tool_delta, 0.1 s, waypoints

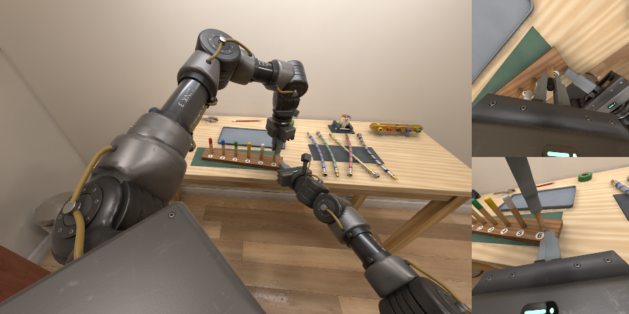R 187 502 537, -20 33 92, 98 0 21, 0. L 162 451 578, 0 100 0, 48 0 -88, 13. Camera 535, 0 65 76, 100 0 0

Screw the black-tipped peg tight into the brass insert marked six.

R493501502500499500500 L501499501499500576496
